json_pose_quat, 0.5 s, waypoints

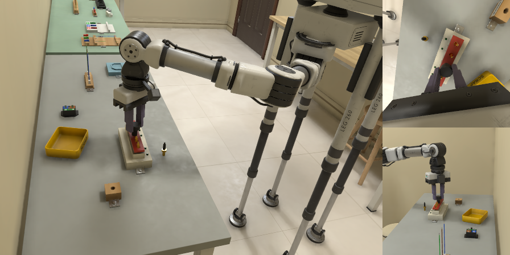R 830 -138 89, 0 0 -100, 97 23 0, 28. Camera 1245 510 590, -59 -60 -54, -76 64 11
{"arm": {"position": [0.830, -0.138, 0.089], "rotation": [0.003, -0.620, -0.785, 0.000], "gripper": 0.028}}

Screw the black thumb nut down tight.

{"arm": {"rotation": [0.003, -0.707, -0.707, -0.001], "gripper": 0.000}}
